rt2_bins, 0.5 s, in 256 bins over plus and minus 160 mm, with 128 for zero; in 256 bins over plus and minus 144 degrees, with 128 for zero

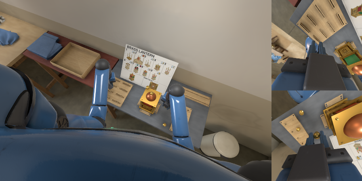R 410 -111 168, 0 0 -100, 44 90 0, 24. L 450 298 189, 0 0 -100, 42 -91 0, 13. Base. Camera 91 16 948, 43 12 -89, 26 -97 0

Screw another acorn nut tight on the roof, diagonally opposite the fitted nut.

0 122 163 150 128 128 146 255 128 128 128 128 128 128 219 128 128 128
